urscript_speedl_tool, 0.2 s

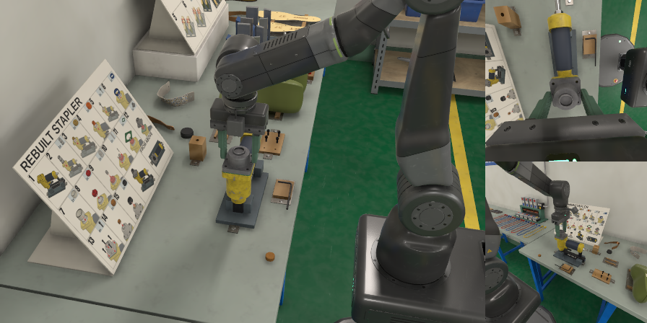R -3 696 900, 0 100 0, 98 0 -21, 56. Base. Camera 1673, 0 62 78, 100 -1 0

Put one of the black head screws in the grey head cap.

speedl(in_tool([0.000, 0.001, -0.027, 0.00, 0.00, 0.00]), a=5)
rq_move(124)
set_base([0.000, 0.000, 0.00])
